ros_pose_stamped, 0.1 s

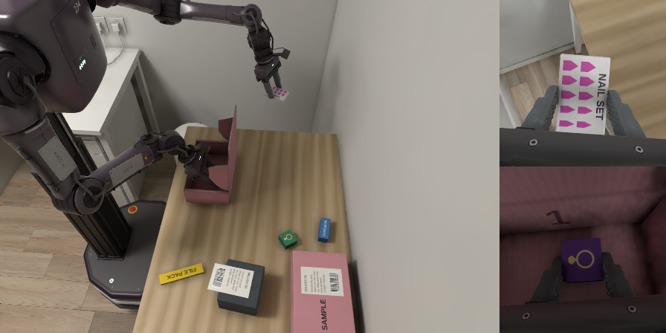R 415 5 36, 59 -3 -81, -5 -100 0, 41. L 621 330 169, 32 -16 -93, -46 -89 0, 55. Base. Camera 569 -721 1014, -3 62 -78, 100 4 0
right_pose: {position: {x: 0.4149, y: 0.0053, z: 0.0361}, orientation: {x: 0.950, y: -0.023, z: 0.310, w: 0.008}}
right_gripper: {position: 0.0413}
left_pose: {position: {x: 0.6209, y: 0.3297, z: 0.1689}, orientation: {x: 0.956, y: -0.230, z: 0.178, w: 0.041}}
left_gripper: {position: 0.0551}
base: {forward: 0.0000, left: 0.0000, turn_left: 0.000}

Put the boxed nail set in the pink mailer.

right_pose: {position: {x: 0.4177, y: 0.0047, z: 0.0228}, orientation: {x: 0.950, y: -0.022, z: 0.311, w: 0.006}}
right_gripper: {position: 0.0360}
left_pose: {position: {x: 0.6206, y: 0.3298, z: 0.1690}, orientation: {x: 0.956, y: -0.230, z: 0.178, w: 0.042}}
left_gripper: {position: 0.0492}
base: {forward: 0.0001, left: -0.0001, turn_left: 0.000}
